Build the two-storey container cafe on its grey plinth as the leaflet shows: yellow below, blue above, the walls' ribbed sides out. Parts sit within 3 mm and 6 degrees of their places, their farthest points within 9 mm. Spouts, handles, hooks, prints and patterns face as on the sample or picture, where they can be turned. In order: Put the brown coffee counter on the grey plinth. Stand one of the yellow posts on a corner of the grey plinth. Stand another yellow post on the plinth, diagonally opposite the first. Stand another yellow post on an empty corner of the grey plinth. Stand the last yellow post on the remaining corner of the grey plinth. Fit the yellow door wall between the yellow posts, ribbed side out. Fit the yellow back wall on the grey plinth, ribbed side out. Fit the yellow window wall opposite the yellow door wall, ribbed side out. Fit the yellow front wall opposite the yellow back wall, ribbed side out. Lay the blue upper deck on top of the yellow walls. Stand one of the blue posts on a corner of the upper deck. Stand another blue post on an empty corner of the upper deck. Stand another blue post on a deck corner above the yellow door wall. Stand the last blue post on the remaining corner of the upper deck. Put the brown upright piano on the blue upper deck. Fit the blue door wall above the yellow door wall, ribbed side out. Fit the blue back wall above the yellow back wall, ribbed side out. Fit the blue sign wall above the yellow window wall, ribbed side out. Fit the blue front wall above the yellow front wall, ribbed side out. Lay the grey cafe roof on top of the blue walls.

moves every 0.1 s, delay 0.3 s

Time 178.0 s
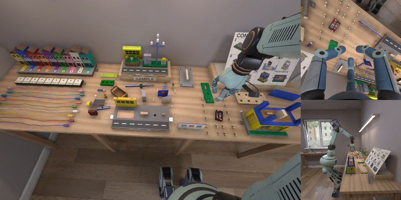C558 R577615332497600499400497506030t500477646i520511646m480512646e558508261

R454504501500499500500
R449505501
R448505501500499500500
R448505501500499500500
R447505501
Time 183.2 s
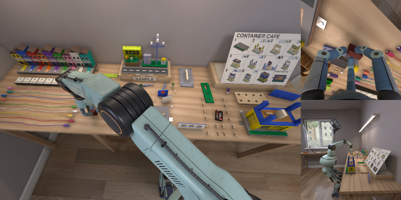C558 R420658335500600500400500499021t500481646i516509647m484510646e486567287

Rt500504501
Rt500502499i496498498m504498498
Rt500504497i490494495m510495495
Rt500507495i487492493m514493493
hold
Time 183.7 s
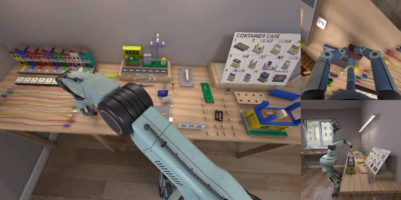C558 R420658335500600500400500499015t500486647i514508647m485508647e486567287

Ri488495494
hold
Ri487496494
hold
hold
R500492500
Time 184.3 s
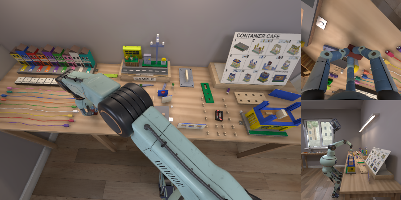C558 R420658335500600500400500499012t500488645i513506646m486507646e486567287

R500483500
R500470499
R500460500
R501451500
R505449500500502500500
R515451499500506500500t500505498i487497494m512494494
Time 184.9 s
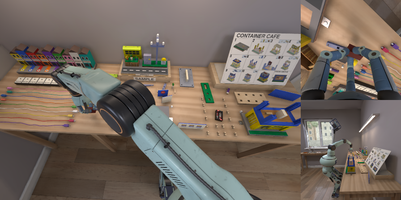C558 R420644335500600500400500499012t500488645i513506646m486506646e487561285

R528458498500511500500
R541471498500517500500
R549483498499520500500
R552492497499521500500
R554496497500522499500m513496494
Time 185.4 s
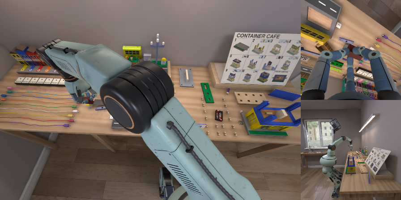C558 R434622334499600501402499519012t500488645i513507646m486505646e499541282

R554497497500522499500
R554497497500523500500
R554497497500523500500
R554496497499522499500i487495494m514496494
R553497497499522499500
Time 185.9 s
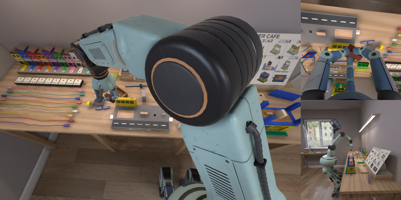C558 R463620332498600501418498558012t500488645i513507646m486505646e519523277

R553497497500522500500t500504498
R553497497500522500500i487495493m514497493
R554496497500522499500
R553497497500521499500
R552497497500521499500
